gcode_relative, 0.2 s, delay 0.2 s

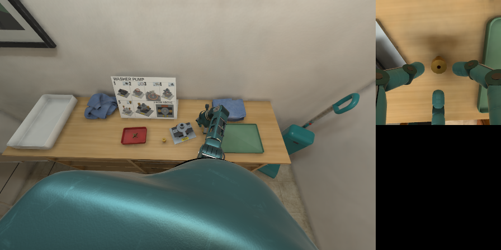R 543 111 74, 0 0 -100, -19 -98 0, 45, tips 0 -31 152, 27 15 152, -27 15 152. Base. Camera 91 28 885, 46 21 -87, 41 -91 0

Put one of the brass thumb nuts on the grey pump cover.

G91 G1 X0.1 Y0.0 Z-14.1 A0.0 B0.0 C0.0 S43.6
M100 (thumb) 0.0 -4.6 0.7
M100 (index) 5.5 4.1 1.7
M100 (middle) -5.3 4.0 1.7
